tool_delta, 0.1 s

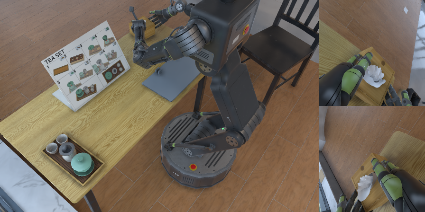R -56 1023 1481, -87 25 -41, -16 66 74, 31, tips 56 104 74, 27 145 95, 4 156 99, -18 147 95, -41 124 82. L -69 1029 1472, 56 26 79, 70 -66 -28, 31, tips 56 -104 75, 26 -145 94, 3 -155 100, -19 -146 96, -40 -122 85. Base. Camera 1158, 1 78 62, 100 -1 0

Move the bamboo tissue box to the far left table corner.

R510476506507500500485t501500500i500493508m500488512r500492508l501499503 L511528503493501500485t500500500i500506507m501508508r501505505l500500500 B500500500
